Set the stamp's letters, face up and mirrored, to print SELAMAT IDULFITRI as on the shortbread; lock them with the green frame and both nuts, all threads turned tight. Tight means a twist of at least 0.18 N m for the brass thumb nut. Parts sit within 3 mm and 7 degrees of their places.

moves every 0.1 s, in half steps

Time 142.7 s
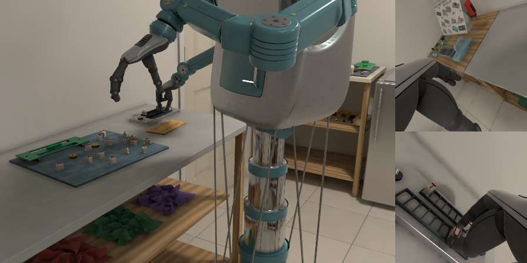C518 R466628738495600504415494552006t516531624i516560626m507545562e542546690 L469557507500600500584500554096t515512623i521394624m504394625e541524470

hold
hold
Rt501508498i502490497
Rt500503499i500497499
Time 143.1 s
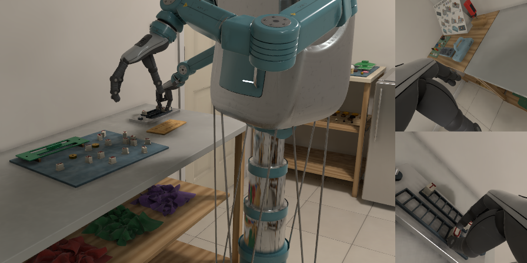C518 R466628738495600504415494552006t516531624i516560626m507545562e541545690 L469557507500600500584500554096t515512623i521394624m504394625e541524470

R498500501t500499500i500501500
Rt500499500
Rt500498500i500502500
R500496500t500498500i500502500
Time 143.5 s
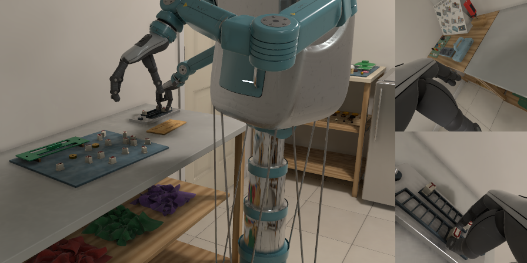C518 R466628738495600504415494552010t516529624i516562626m507545562e541545690 L469557508500600500584500554096t515512623i521394624m504394625e541524470

R500476500t500495500i499507500m500500502
R500456497e523494496
R494456487500496500500t500498500m500500505e522504489
R487470472499492498500m499499508e516518481
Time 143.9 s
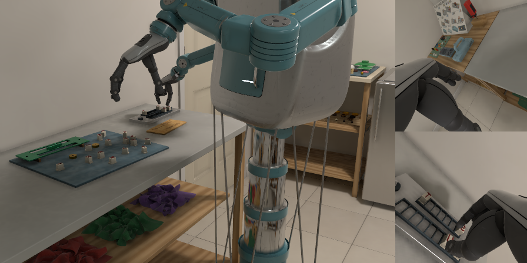C518 R466621737495600504414494551017t515525624i515568626m507545565e545545689 L469557508500600500584500554096t515512623i521394624m504394625e541524470

R473480447499488498500i500500499e510524478
R463486423499482498500m500500504e507522481
R455492404500478500500m500500502e501518486
R449498394499474498500m500500502e492518488
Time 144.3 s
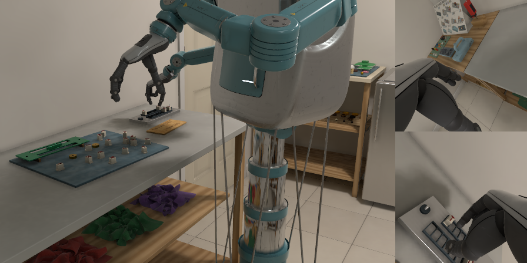C518 R459618722495600503409495540016t515525624i515568625m506544571e547550685 L469557508500600500584500554096t515512623i521394624m504394625e541524470

R448500389499474498500m500500502e485522489
R446502388499474498500m500500502
R448502389499472498500m500500502
R448500389499472498500
